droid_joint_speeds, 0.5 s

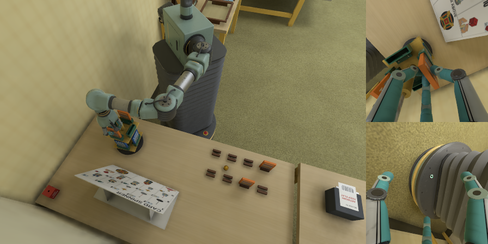R joints -20 35 -55 43 -56 33 36, -78 -313 407, -12 48 -87, 42 82 39, 142, tips 0 -82 147, 71 41 147, -71 41 147. L joints 89 41 -83 78 -134 117 43, 584 298 979, 4 3 -100, 70 71 4, 9, tips 0 16 146, 9 -7 144, -8 -7 144. Torso joints 367. Base. Camera 470 894 1820, -22 -48 -85, -90 44 -1

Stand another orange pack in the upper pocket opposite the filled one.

[0.00, 0.00, 0.00, 0.00, 0.00, 0.00, 0.00, 0.00, 0.000, 0.000, 0.000, 0.000, 0.000, 0.000, 0.000, 0.000, 0.000, 0.01, 0.00, 0.00, 0.00, 0.00, 0.01, 0.00, 0.78, 0.000, 0.028, 0.006, 0.027, -0.017, 0.007, -0.030, -0.018, 0.009, 0.000, 0.000, 0.000, 0.000]
